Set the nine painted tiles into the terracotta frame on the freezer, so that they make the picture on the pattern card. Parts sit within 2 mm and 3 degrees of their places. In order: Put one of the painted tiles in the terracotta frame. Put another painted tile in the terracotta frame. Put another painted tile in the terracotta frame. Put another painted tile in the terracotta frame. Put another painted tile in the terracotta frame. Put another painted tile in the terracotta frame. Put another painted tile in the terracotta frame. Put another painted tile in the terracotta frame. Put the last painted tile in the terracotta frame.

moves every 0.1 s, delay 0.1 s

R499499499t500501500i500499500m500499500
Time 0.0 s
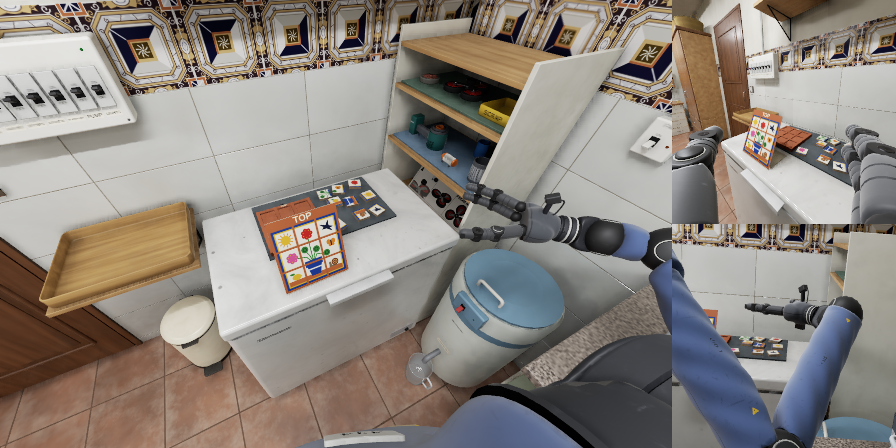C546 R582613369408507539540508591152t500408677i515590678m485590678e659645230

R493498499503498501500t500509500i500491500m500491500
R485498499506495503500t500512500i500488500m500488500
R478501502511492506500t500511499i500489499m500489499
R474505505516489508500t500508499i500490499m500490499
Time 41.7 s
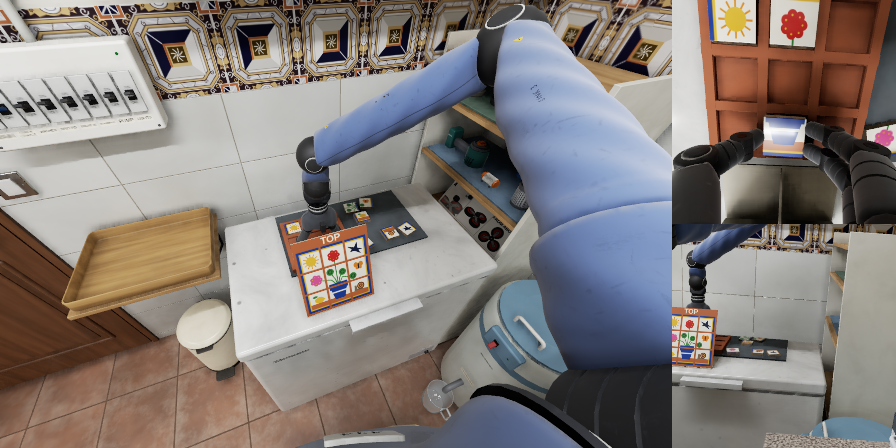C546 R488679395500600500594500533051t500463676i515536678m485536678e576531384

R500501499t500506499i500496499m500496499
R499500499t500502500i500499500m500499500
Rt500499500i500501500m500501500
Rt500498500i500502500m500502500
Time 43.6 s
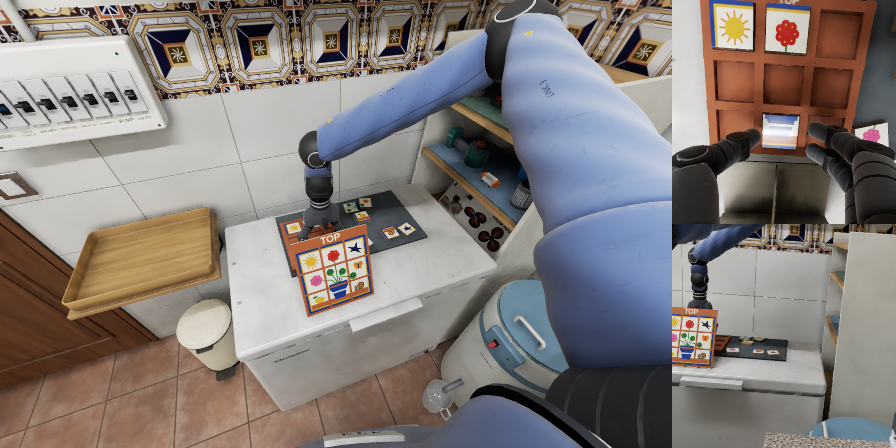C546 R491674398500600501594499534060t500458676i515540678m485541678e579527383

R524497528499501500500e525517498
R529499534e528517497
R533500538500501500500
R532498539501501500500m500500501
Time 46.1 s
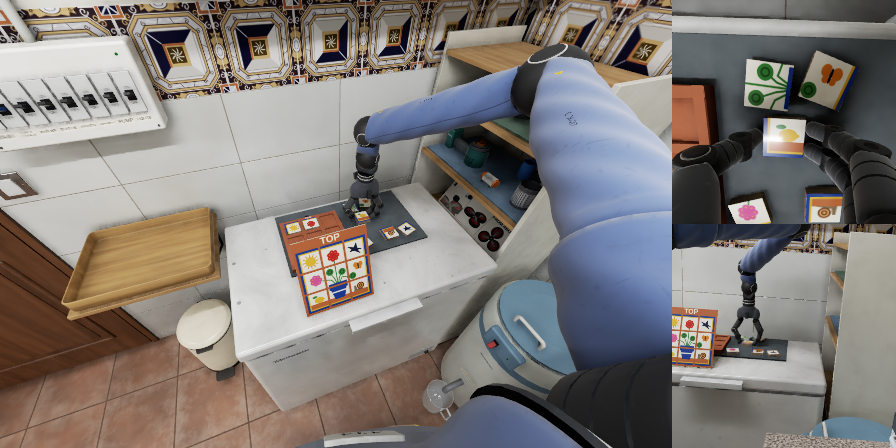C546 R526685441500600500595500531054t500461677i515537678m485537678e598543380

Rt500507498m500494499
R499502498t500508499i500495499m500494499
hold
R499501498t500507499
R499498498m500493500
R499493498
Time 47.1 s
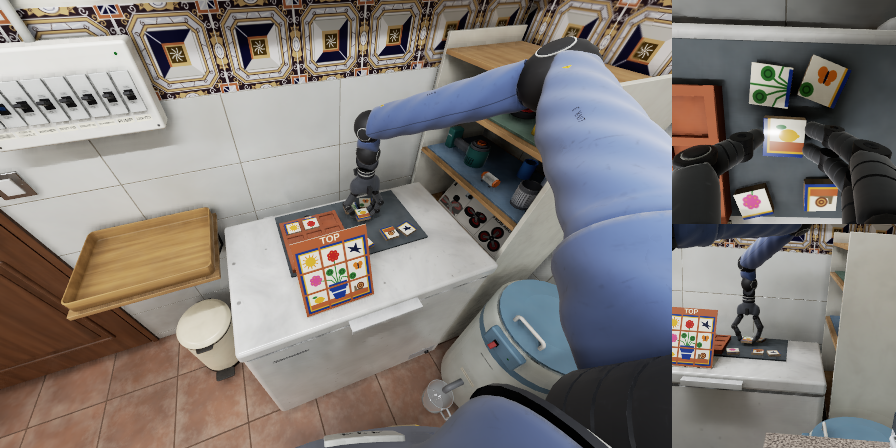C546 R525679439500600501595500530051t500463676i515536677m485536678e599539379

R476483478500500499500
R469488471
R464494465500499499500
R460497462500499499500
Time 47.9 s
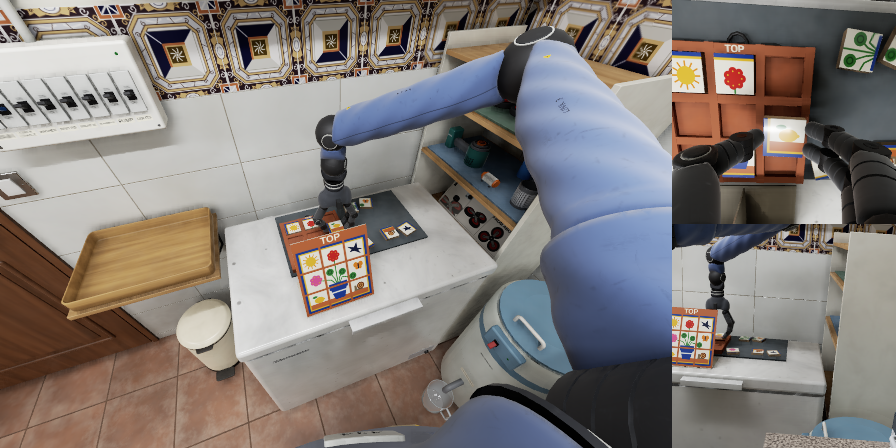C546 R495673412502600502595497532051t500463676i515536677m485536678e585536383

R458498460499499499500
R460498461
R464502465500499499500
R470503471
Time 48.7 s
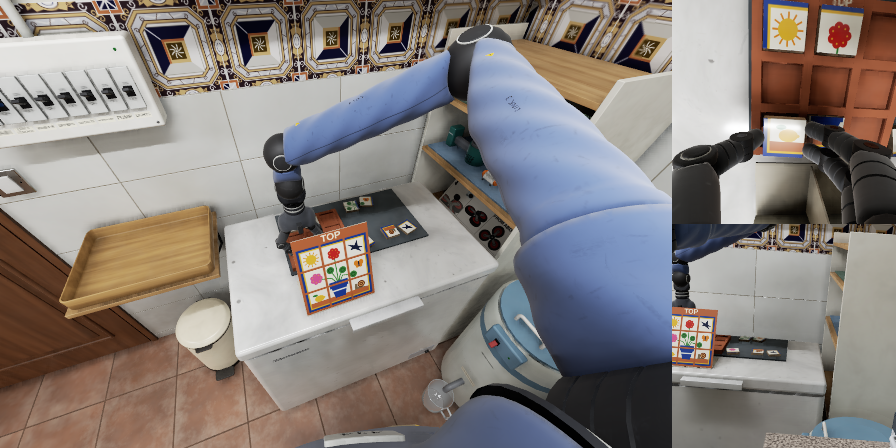C546 R472674389504600502594496534051t500463676i515536677m485536678e564538386

R497503497
R498505498
R499504499
hold
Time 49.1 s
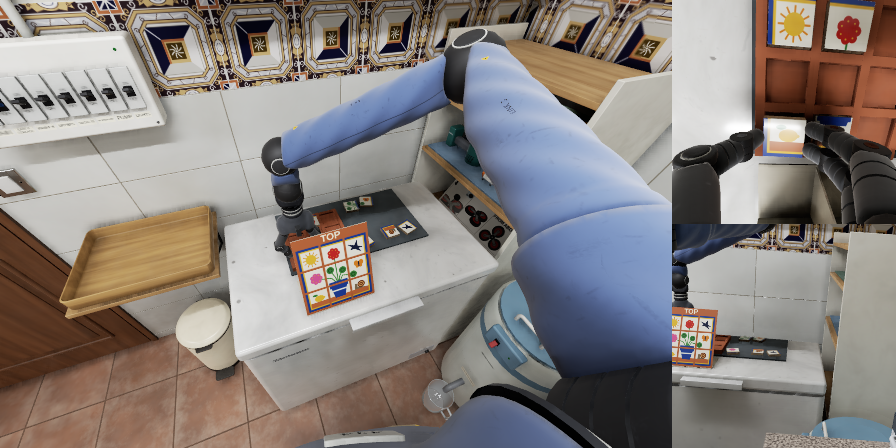C546 R471676389504600502594496534051t500463676i515536677m485536678e563539386

hold
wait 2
R498501500500500499500
R498503501
R498503500
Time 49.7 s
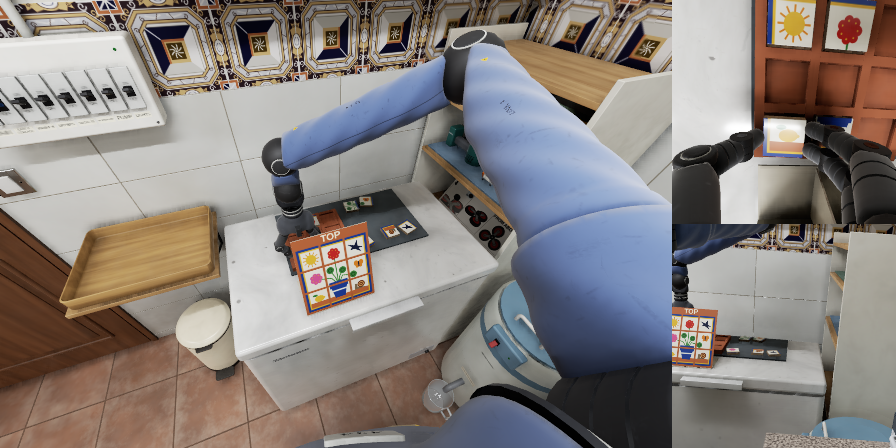C546 R471677389504600501594495534051t500463676i515536677m485536678e562540387

R499502500t500505500i500496500m500495499
Rt500502500i500499500m500498500
Rt500499500i500501500m500501500
Rt500498500i500502500m500502500
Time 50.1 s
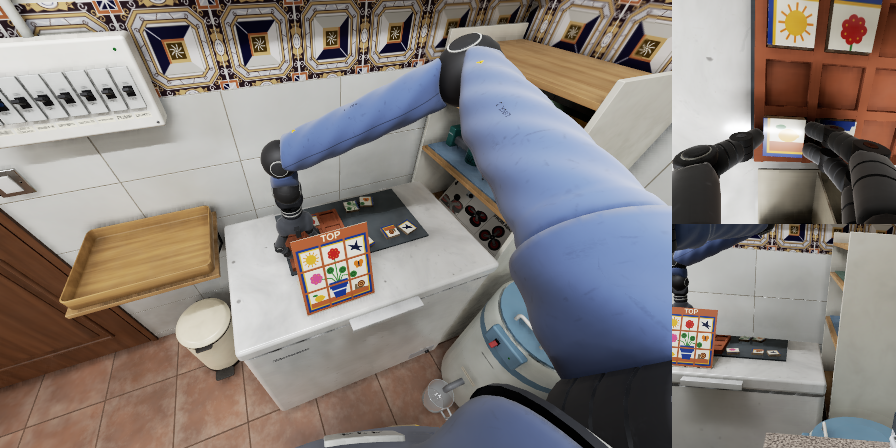C546 R471678390504600501594495534052t500462677i515536678m485536678e562540387

Rt500497500i500504500m500504500
Rm500504500
Ri500502500m500504500
Rm500503500
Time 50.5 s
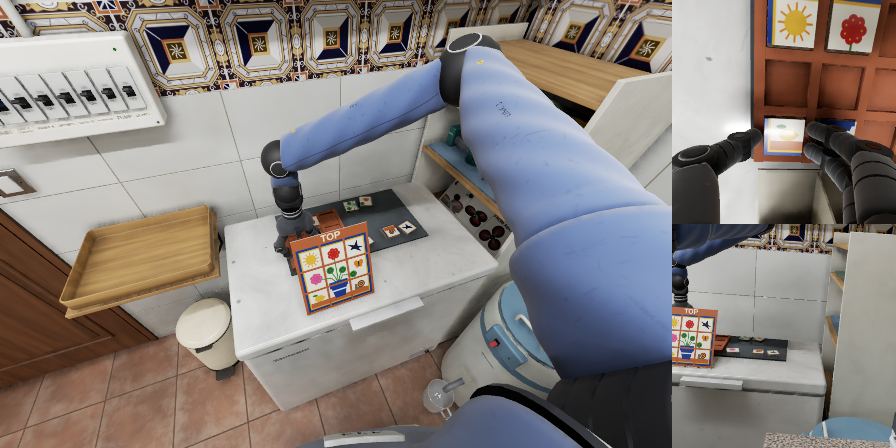C546 R471678390505600501594495534058t500459677i515540678m485540678e562540387

Rm500503500
Rm500503500
Rm500503500
Rm500503500
hold
Rm500504501
R500497499
R500494499
R500489498m500503500
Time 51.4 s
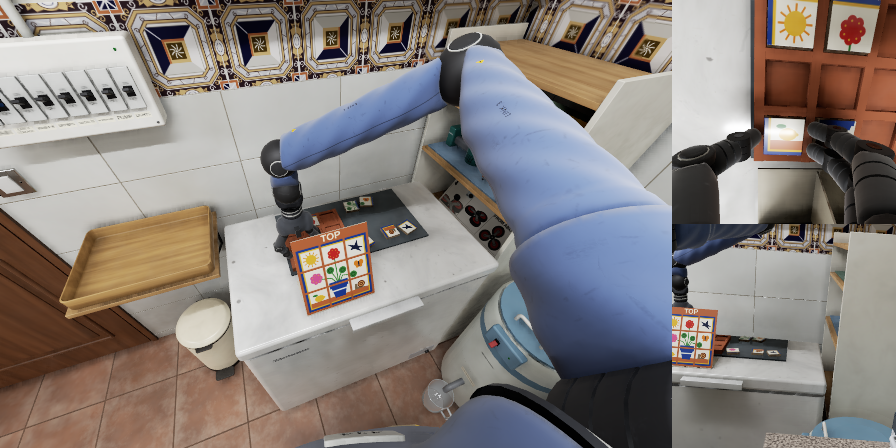C546 R471677390505600501594495533060t500459677i515540678m485543679e562540387

R501486499500501500500m500500499e502491499
R508487502500504500500t500499500m500498500
R517490505500507500500i500501500
R530495509500511500500m500498500
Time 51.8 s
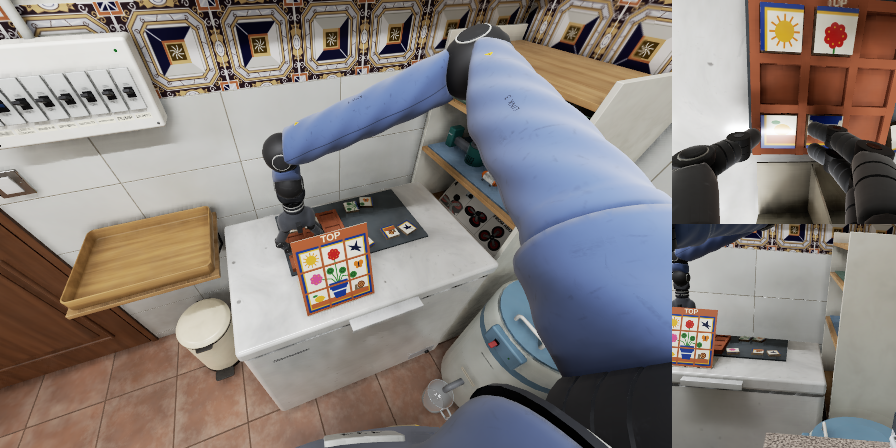C546 R475673391505600501596495528061t500458677i515540678m485542678e567537386

R540497514500515501500
R548498517501518501500
R552498518501519501500e551501490
R553499519500520500500
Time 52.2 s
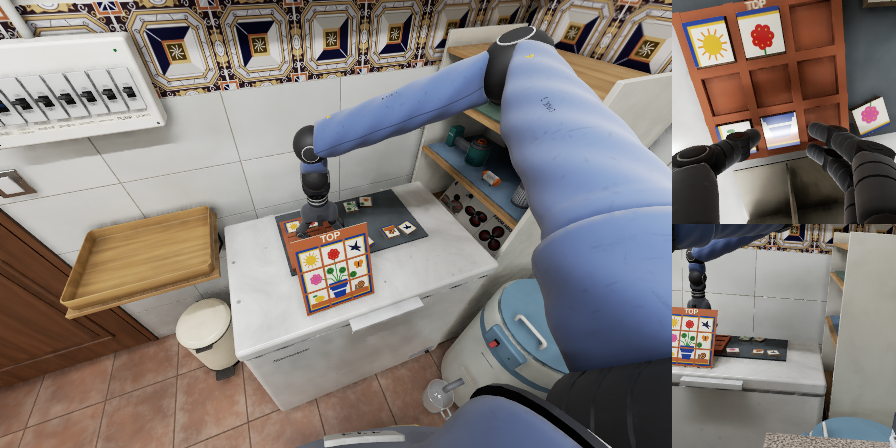C546 R494672398503600501600497503060t500458677i515540678m485541678e587537382

R553499519500520500500
R554499519501520501500
R555498519501520501500e549504482
R554498519500520500500e544502482
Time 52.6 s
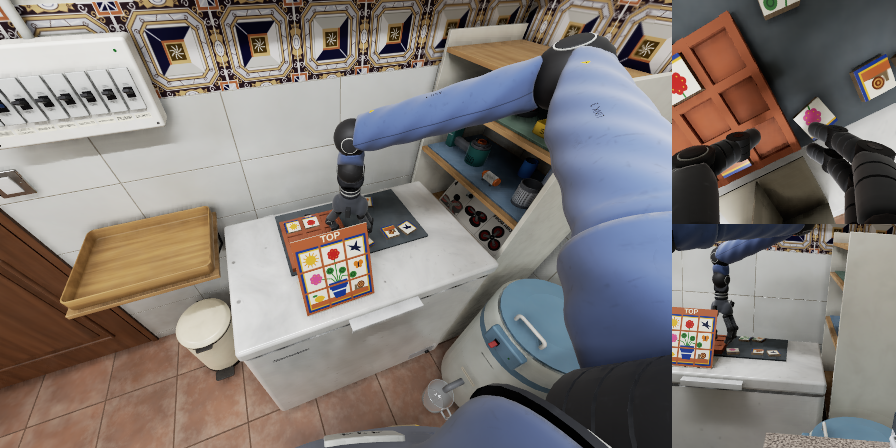C546 R518672407502600501596499473061t500458677i515541678m485541678e608539376

R554498519500520500500e540505482
R553499519501520500500e539505481
R553499519501520500500
R554500518500520500500
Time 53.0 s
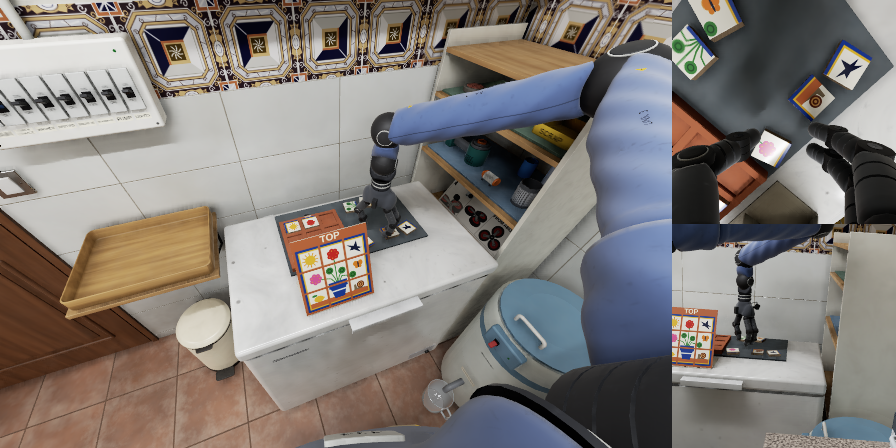C546 R541672415501600500584499446061t500458677i515541678m485541678e625540367

R554502518500520500500
R548505516500518500500e524508485
R541507515501516500500e518507488
R529506511501511500500
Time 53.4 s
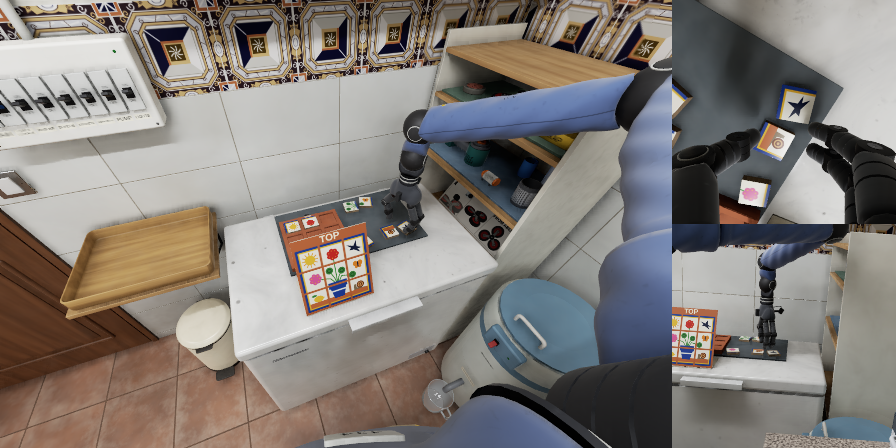C546 R562675423500600500566500425061t500458677i515541678m485541678e636543360

R519504506500507500500
R509500503500504500500
R503499500
hold
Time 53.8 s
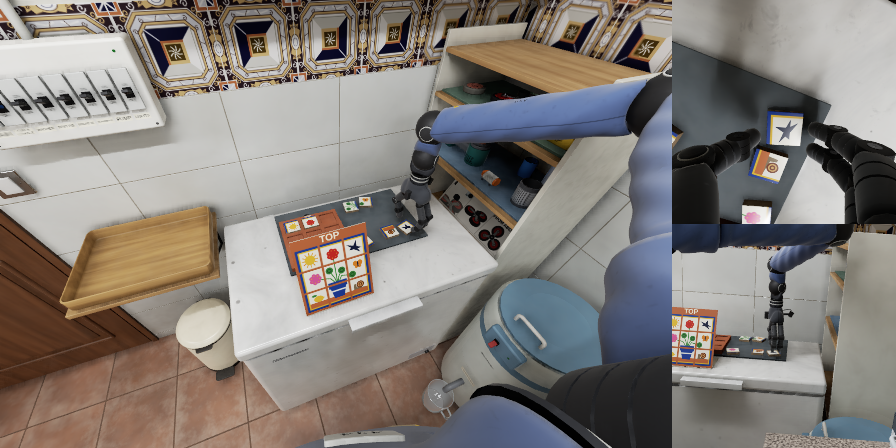C546 R567676425500600499561500420061t500458677i515541678m485541678e639544358

hold
hold
R500505499501500500500
R500512499501501500500
R501515499
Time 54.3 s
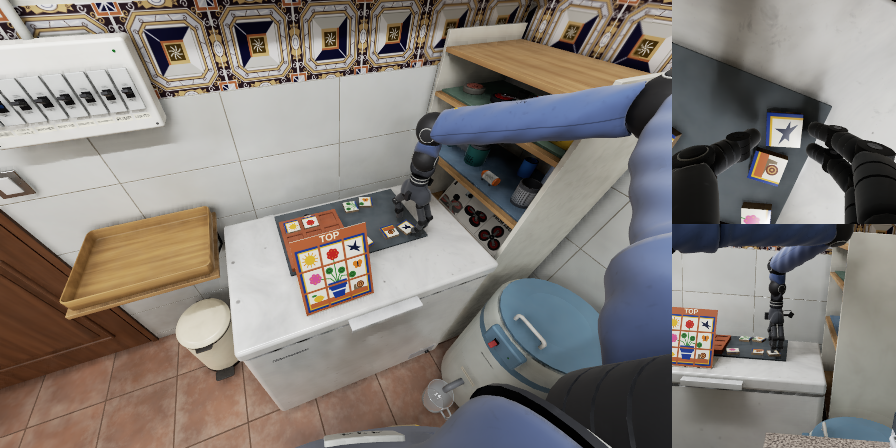C546 R567679425500600500560500420061t500458677i515541678m485541678e639546358

R500513499t500504500i500496500m500496500
R499508498t500505500m500495500
R499504498t500505500i500496500m500495500
R499502498t500501500i500499500m500498500
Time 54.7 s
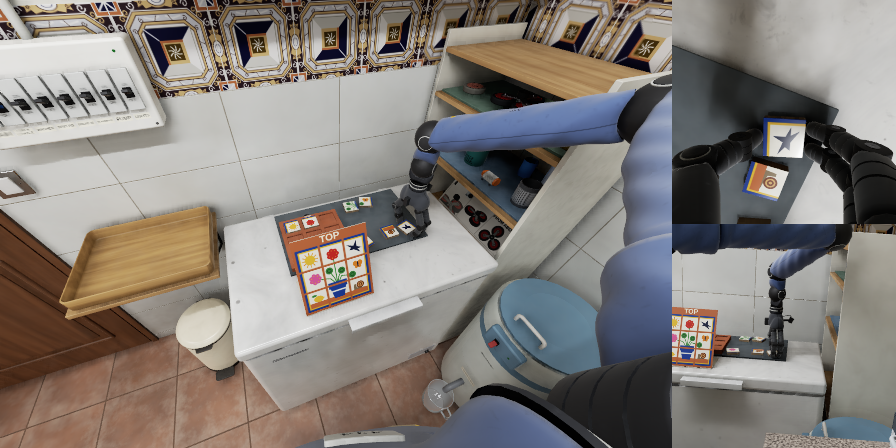C546 R568683425500600500560500420054t500462677i515537678m485539678e638548359

Rt500504499i500498500m500496500
R499502499501500500500t500507498i500496499m500494499
Ri500495499
Rt500507499i500494499m500493499
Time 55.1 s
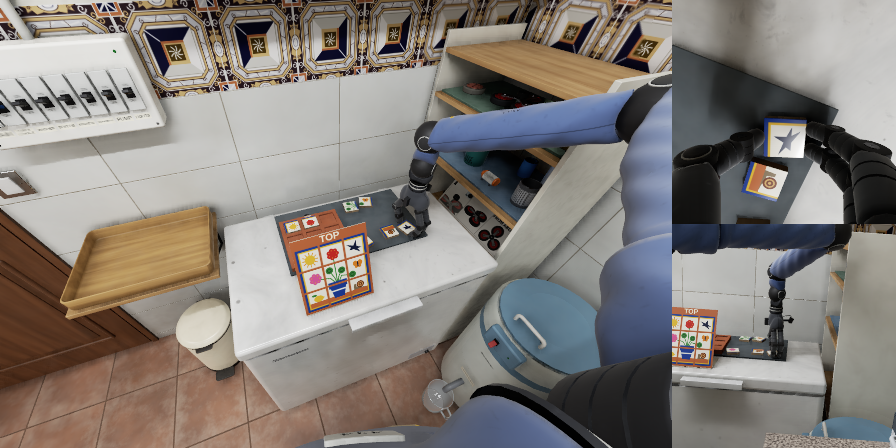C546 R568683425500600500560500420051t500464676i515537678m485538677e638548360

hold
R499501499
R499498499i500493499m500492499
R499493499
R499486498
R498480498
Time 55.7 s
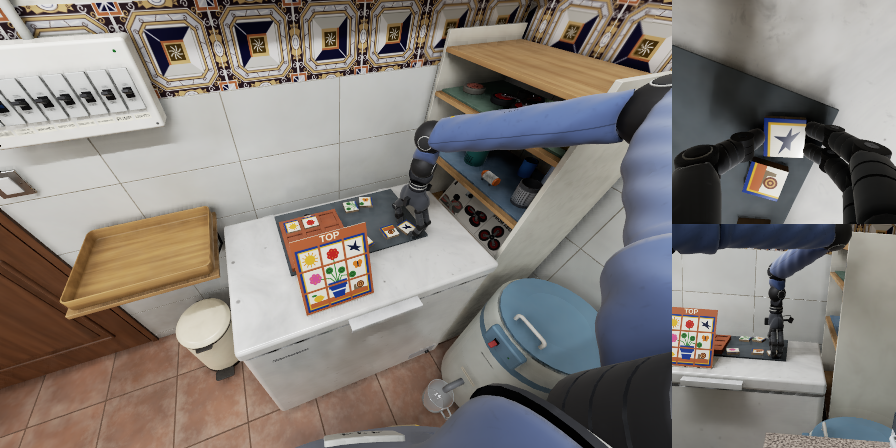C546 R568682425500600500560500420051t500463677i515536678m485537678e639547358

R490477499500501500500e495490503
R479478501500502500500
R466484503500504500500
R458489505500505499500
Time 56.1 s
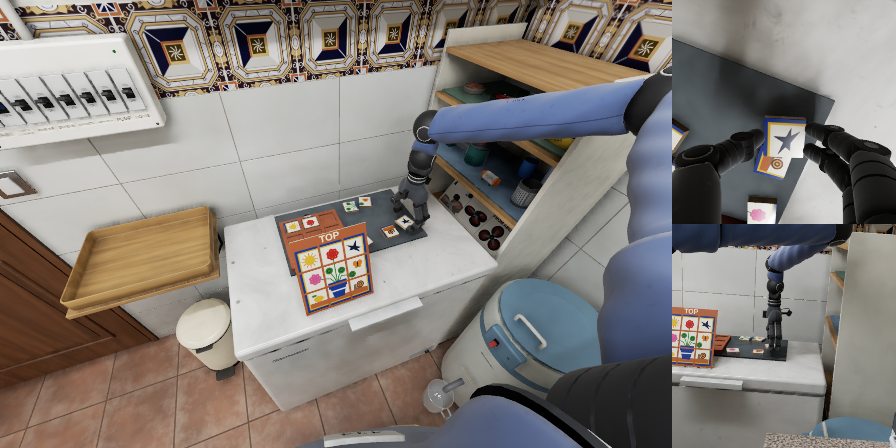C546 R562674426500600501558501419051t500463677i515536678m485537678e635544361

R450493505499505499500
R445497505499506500500e459501525
R443498505500506500500e455502525
R443498505500506500500e455503523
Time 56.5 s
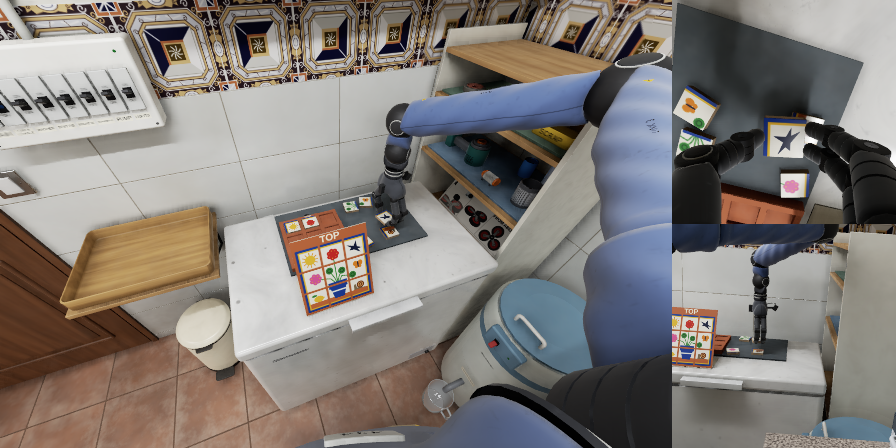C546 R541672428500600500551500414051t500463677i515536678m485536678e618543371

R444498505500506500500
R443498505501506501500
R443498506501507501500
R445499505500507500500
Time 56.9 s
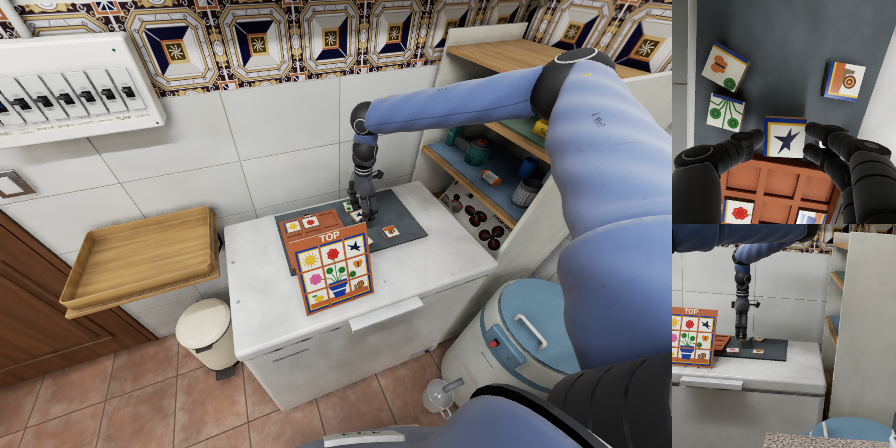C546 R517672431500600500543500410051t500463677i515536678m485536678e599545380

R450501505500505500500e454506514
R458504503500504500500
R470504502501503500500
R480504501501502501500
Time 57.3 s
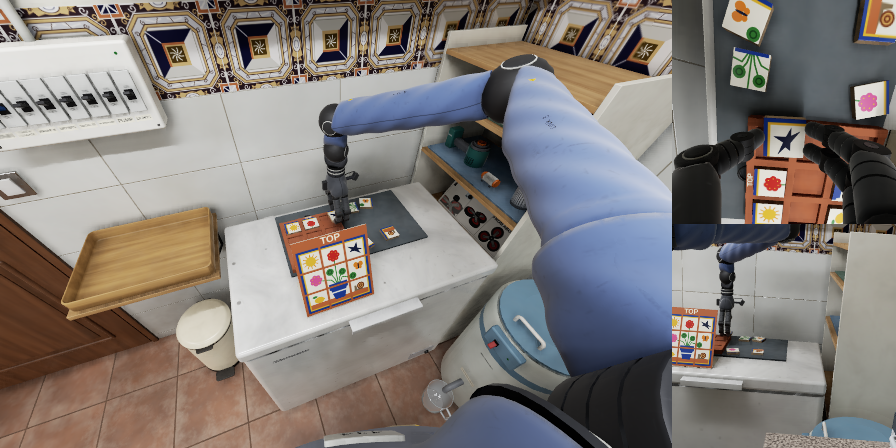C546 R497676434501600499536499407051t500463677i515536678m485536678e583549384

R488501500501501501500
R494500499
R497502499
R498504499
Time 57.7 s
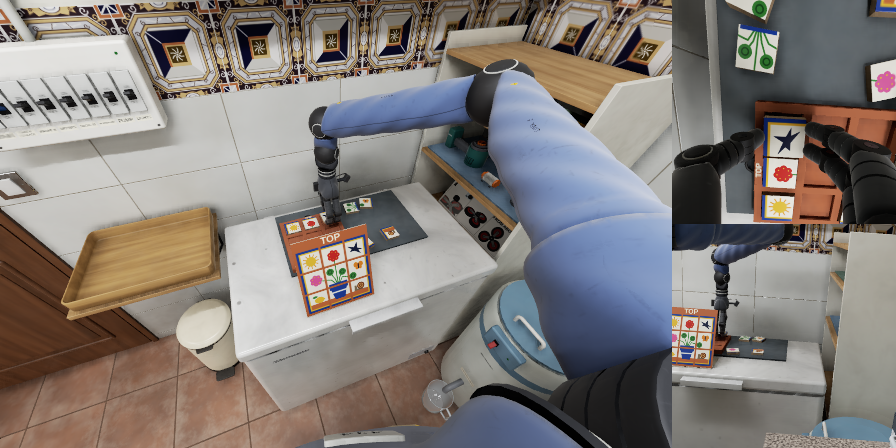C546 R493677434500600500534500406051t500463677i515536678m485536678e580550385

R499504498500501500500
hold
R500499499
hold
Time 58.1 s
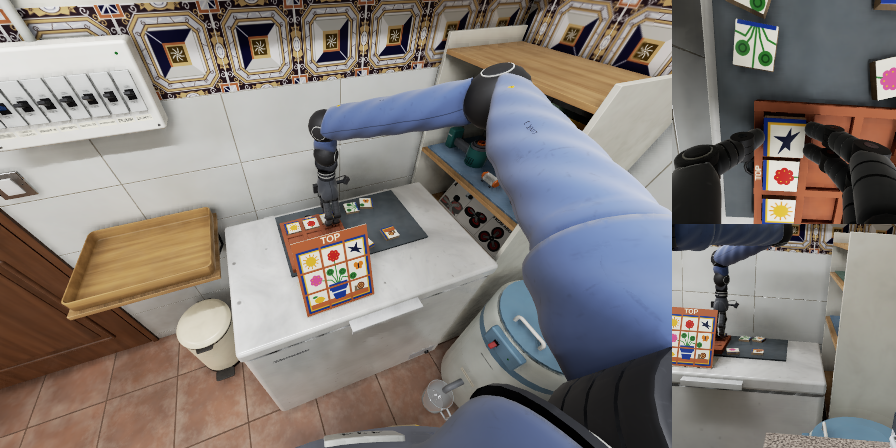C546 R493679434500600499533500406051t500463677i515536678m485536678e580552385

hold
hold
R500500500
R501502501
R501502500
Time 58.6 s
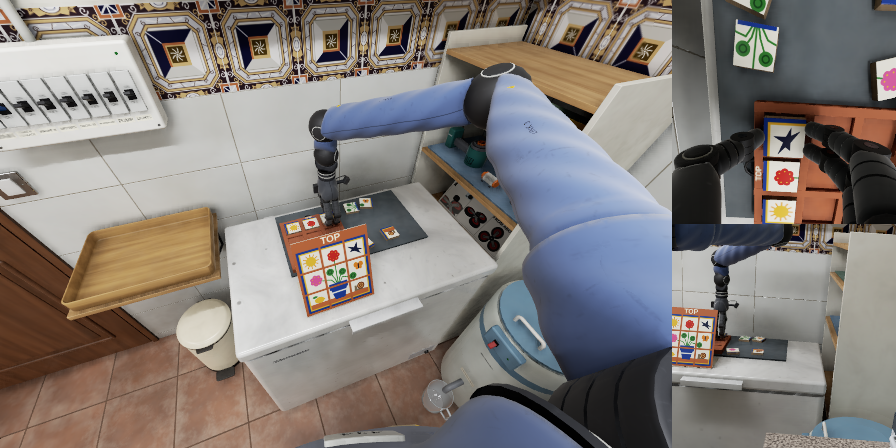C546 R493679435500600500533500406051t500463677i515536678m485536678e580552385

R500501499t500506499i500496500m500496500
Rt500502500i500499500m500499500
Rt500499500i500501500m500501500
Rt500498500i500502500m500502500
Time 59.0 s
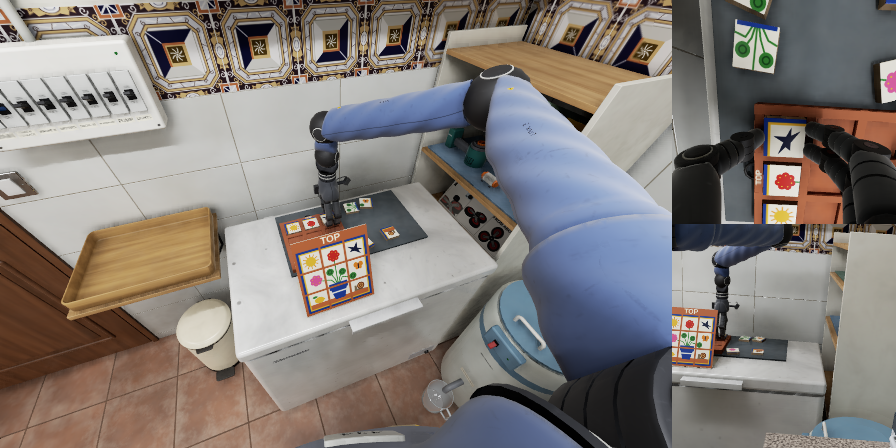C546 R493680435500600500533500406052t500462677i515537678m485537678e580552385

Rt500497500i500503500m500503500
Rt500497500i500504500m500504500
hold
Ri500503500
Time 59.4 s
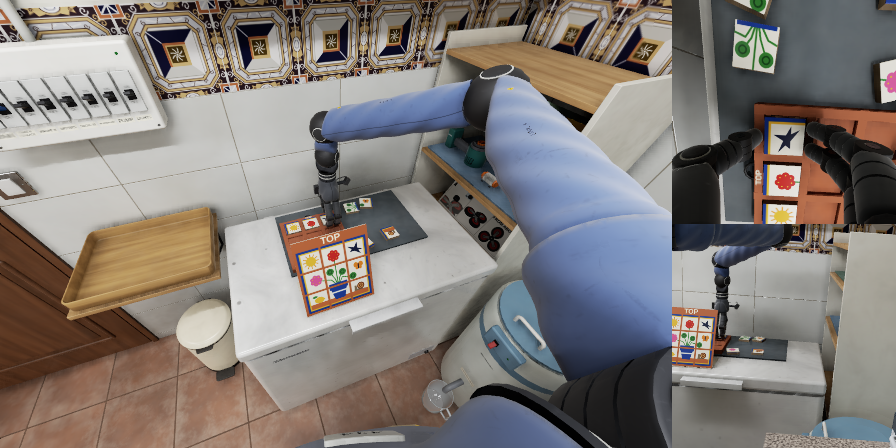C546 R493680435500600500533500406058t500459677i515540678m485540678e580552385

hold
hold
R500496499
R500493499
R499488499t500499500i500499500m500499500
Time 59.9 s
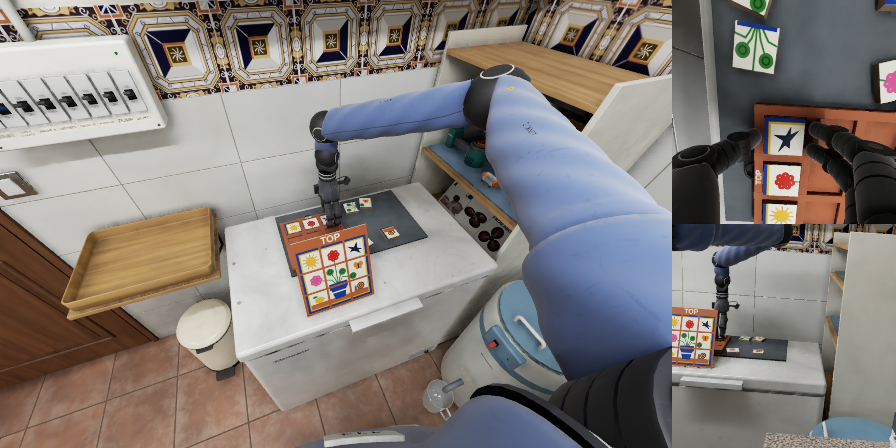C546 R493679435500600500533500406060t500459677i515542678m485541678e580552385

R500485499
R507486505500501500500t500499500
R516490512500502500500m500500501
R526495522500504500500
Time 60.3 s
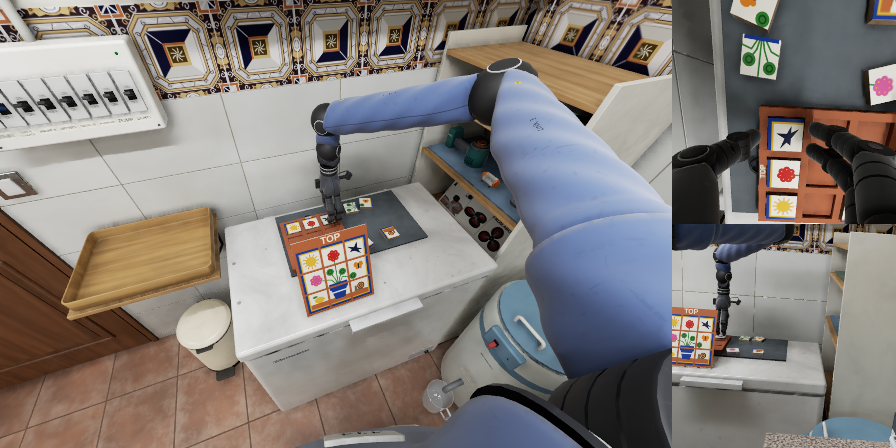C546 R497674438500600500532500405060t500458677i515541678m485541678e583549384

R533499528500505500500
R536504530500504500500
R533507528501504500500
R526507521
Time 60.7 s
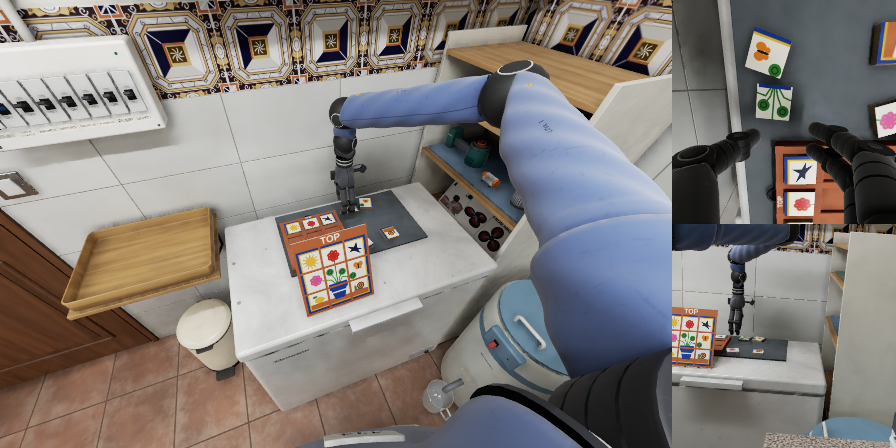C546 R511676450500600499526499403060t500458677i515541678m485541679e587551383

R516503513501502499500e499503501
R507500506e497501502
Re497502502
R501499499
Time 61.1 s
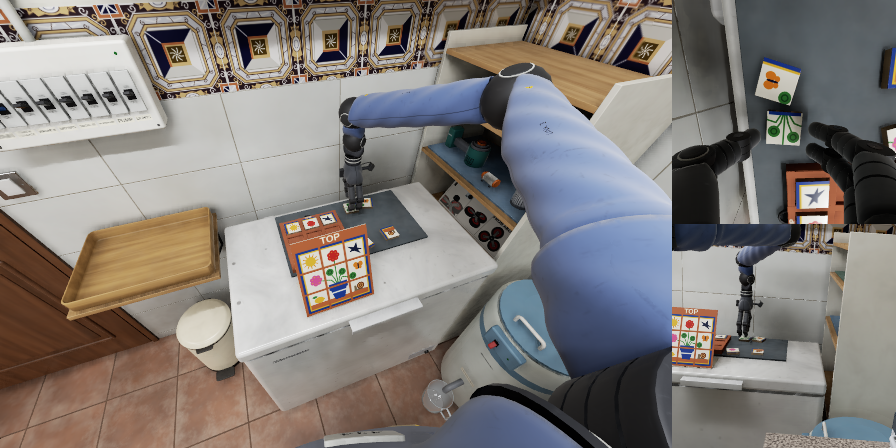C546 R516678454500600500524500403060t500458677i515541678m485541679e588552383

hold
hold
hold
R499505499500501500500
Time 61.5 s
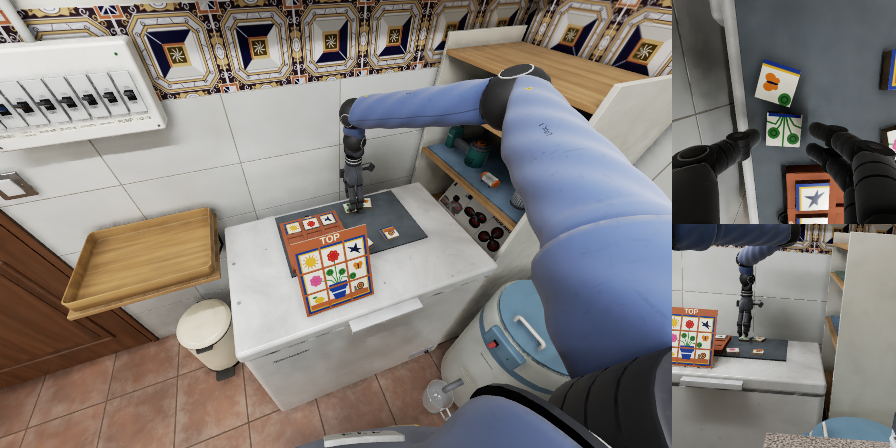C546 R516678455500600500524500403060t500458677i515541678m485541679e588552383

R500512499
R500515499
R500513499t500505500i500496501m500495500
R499509498m500494500
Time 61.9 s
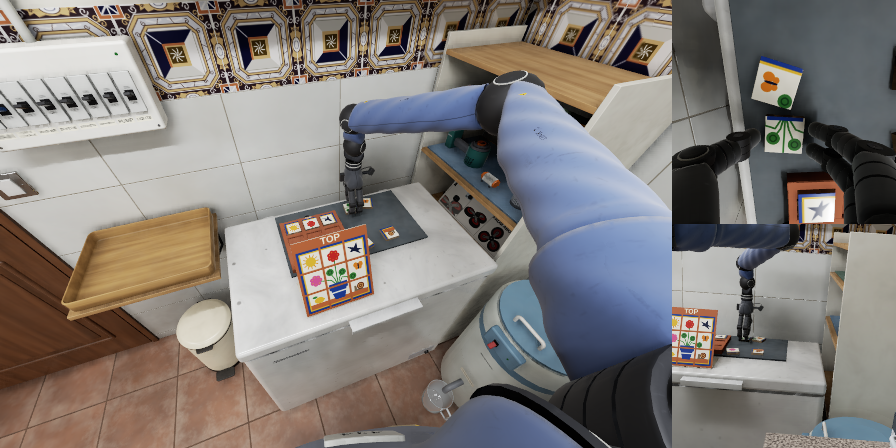C546 R516684455500600499523499403058t500459677i515540678m485540679e586555383

R499505499t500505500i500495500m500495499
R499501499t500502499i500498499
R499502499t500505499i500497499m500495499
Rt500508498i500495499m500493499
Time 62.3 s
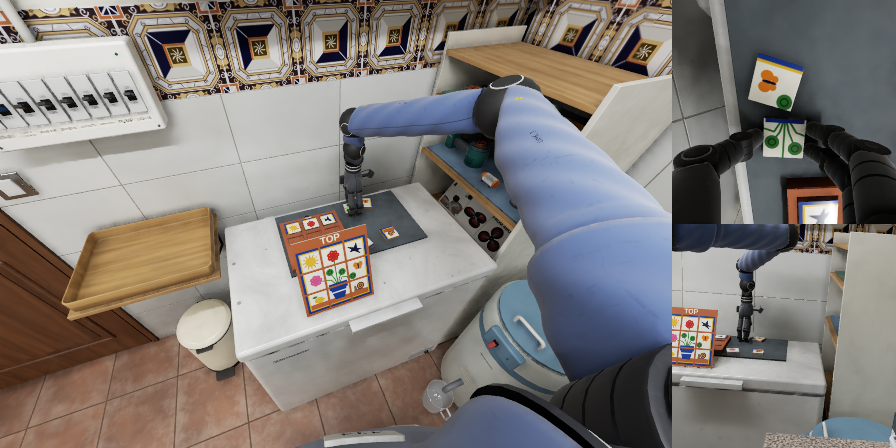C546 R516685455500600499523499403053t500462676i515537678m485537678e586556384

Ri500494499
Rm500492499
Ri500493499
hold
R499497499
R499493499
R499486499
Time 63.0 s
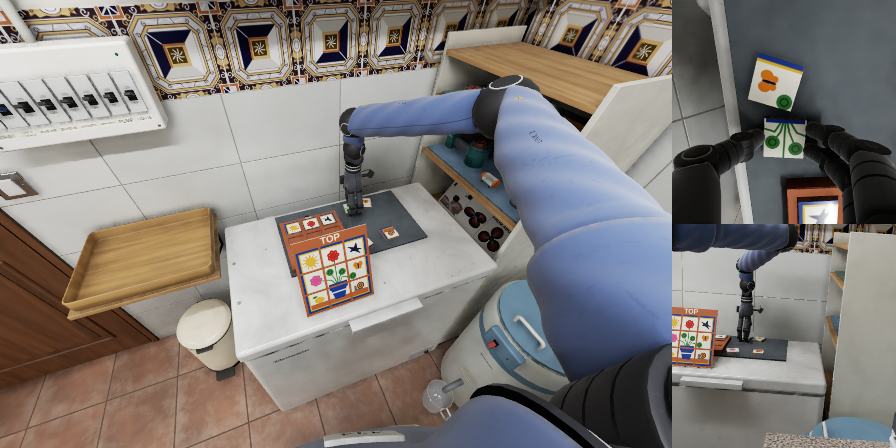C546 R516685455500600499523499403051t500463676i515536678m485536678e586556384

R499479497501501501500
R495476492501507501500
R490479485500513500500
R482485477499520500500
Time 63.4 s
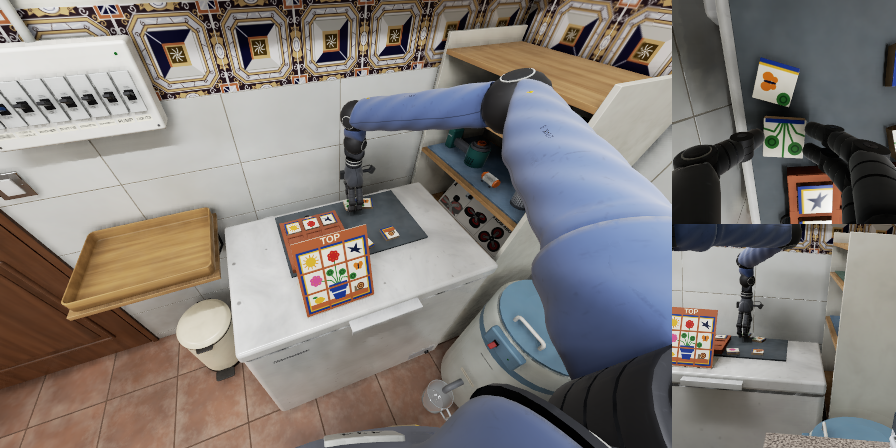C546 R515677453499600501516501401051t500463676i515536678m485536678e590552382

R477490472499526500500
R474494468500530500500
R472497465499533500500e491494502
R472499463499535500500
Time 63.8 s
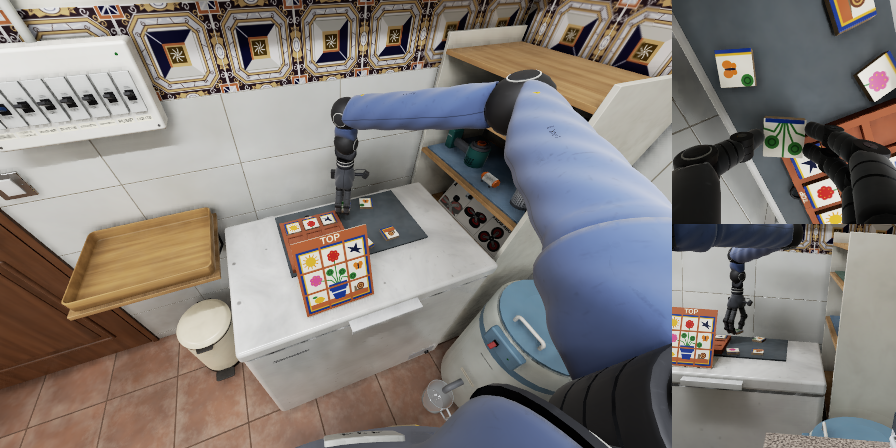C546 R505674441499600501477501403051t500463676i515536678m485536678e590553383

R470497462499536500500
R469499461499536500500
R469499462499536500500
R472501466499533500500
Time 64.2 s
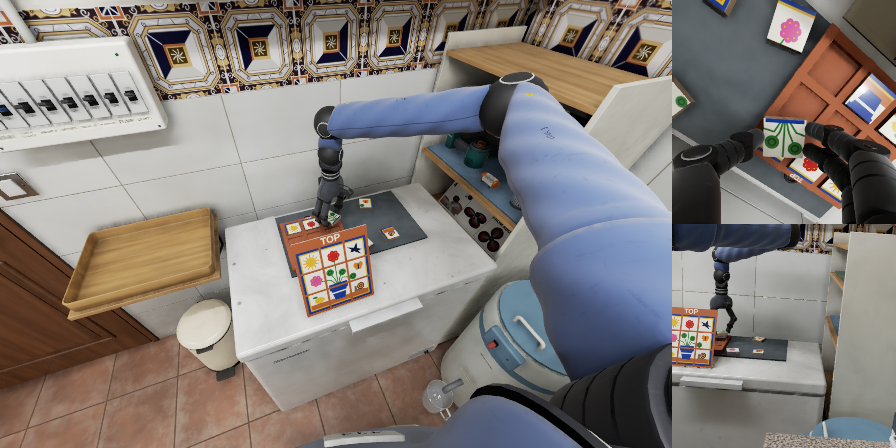C546 R492674425500600501430500428051t500463676i515536678m485536678e586557384

R477504469499529500500
R483504477499521500500e482476504
R488504483499514501500
R492499491500509501500
